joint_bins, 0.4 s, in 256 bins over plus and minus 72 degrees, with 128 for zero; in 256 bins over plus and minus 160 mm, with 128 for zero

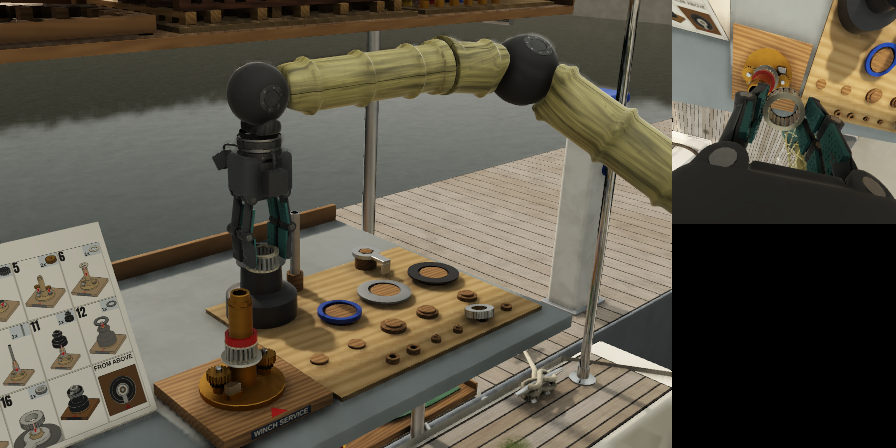R joints 121 9 72 74 -57 -88 -95, 791 127 246, -1 -1 -100, -44 -90 1, 48. Torso joints 551. Camera 210 1055 684, 42 -84 -34, -89 -45 1

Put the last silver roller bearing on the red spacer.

125 121 129 119 127 128 121 98 128
